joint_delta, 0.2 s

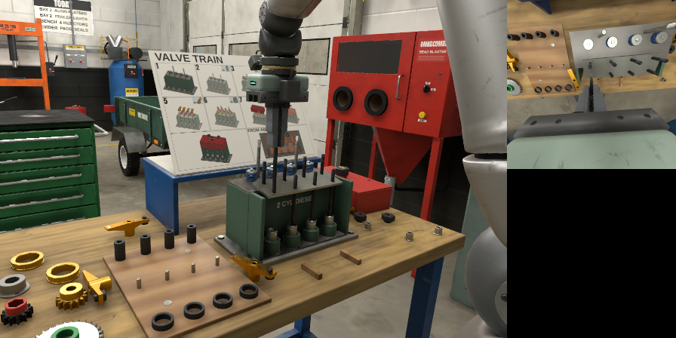R joints -12 15 -24 99 6 69 -14, 506 -66 235, -1 0 -100, 1 -100 0, 7. Torso joints 458. Base. Camera -55 367 366, 80 -54 -26, -55 -83 4

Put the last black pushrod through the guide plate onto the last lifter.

R501505501509502486498493 B500500500
